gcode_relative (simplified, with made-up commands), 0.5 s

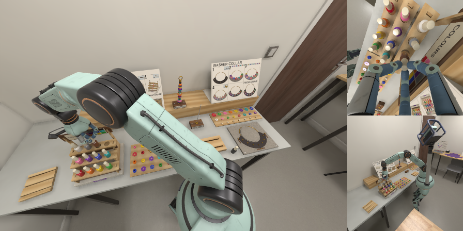R 550 263 1026, 0 1 -100, 88 -48 0, 11, tips 0 -16 145, 11 6 145, -10 6 145. Base. Head -43 49. Camera 27 157 1557, 48 -45 -75, -68 -73 0

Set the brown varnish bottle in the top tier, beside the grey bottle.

G91 G1 X-0.5 Y0.6 Z-16.6 A-0.3 B-1.5 C0.0 S0.0
